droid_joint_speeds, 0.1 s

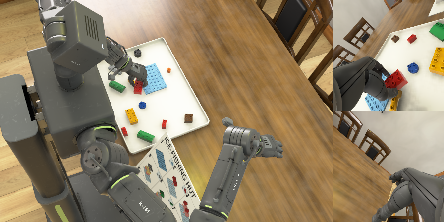R joints 123 74 -112 121 75 -69 50, 490 -296 1196, 0 0 -100, 100 0 0, 81, tips 13 -10 103, 18 89 104, 3 90 105, -11 90 102, -24 88 86. L joints -1 71 -55 118 4 -28 54, 318 257 820, 0 -1 -100, -89 46 0, 16, tips 13 -19 104, 13 -58 105, 6 -38 53, -8 -35 47, -18 -35 43. Torso joints 836. Base. Camera 21 -676 2377, 20 44 -88, 93 -36 3

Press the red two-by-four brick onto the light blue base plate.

[0.00, 0.00, 0.00, 0.00, 0.00, 0.00, 0.00, 0.00, 0.000, 0.000, 0.000, 0.000, 0.000, 0.000, 0.000, 0.000, 0.000, 0.000, 0.000, 0.000, 0.000, 0.000, 0.000, -0.11, -0.26, 0.26, -0.04, -0.14, -0.50, 0.45, 0.99, 0.000, 0.000, 0.000, 0.000, 0.000, 0.000, 0.000, 0.000, 0.000, 0.000, 0.000, 0.000, 0.000, 0.000, 0.000, 0.000, 0.000, 0.000, 0.00]
